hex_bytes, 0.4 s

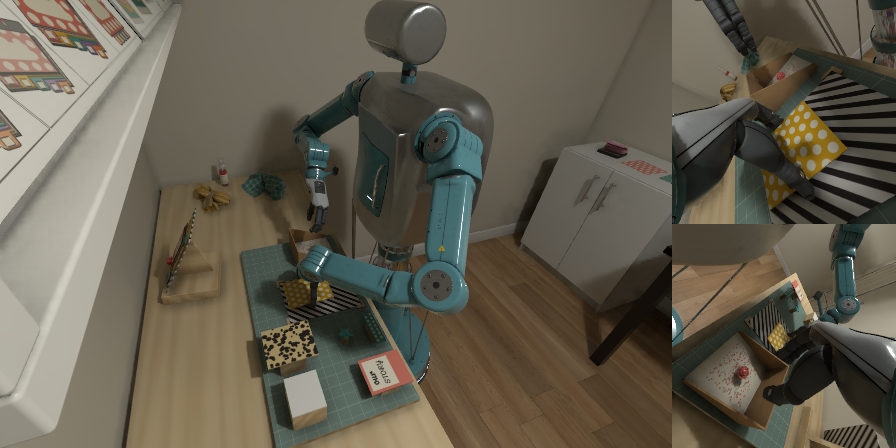R -57 619 852, -29 95 -11, 33 -1 -94, 50, tips 15 14 124, 21 79 125, 4 79 125. L -61 720 665, -8 100 -2, 33 1 -94, 96, tips 15 11 123, 21 -103 125, 4 -103 125. Base. Camera 1550, 2 59 81, 100 -3 0

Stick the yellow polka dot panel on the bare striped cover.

80080080080080080079C8008008008008008008008008008008008008008008000008008407F38007B97E07FD7BB7FE800800800
